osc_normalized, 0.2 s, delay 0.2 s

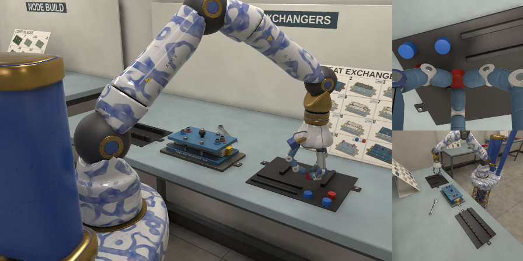R 347 -429 50, 0 0 -100, 91 40 0, 15, tips 0 -16 133, 13 8 132, -13 8 132. Base. Camera -546 -354 496, 91 24 -35, 25 -97 -1

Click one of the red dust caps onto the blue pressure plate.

[0.157, 0.298, 0.049, 0.002, 0.003, 0.044, 1.00, 0.000, 0.000, 0.000, 0.008, -0.002, 0.000, 0.000, 0.000, 0.000, 0.000, 0.000, 0.000]
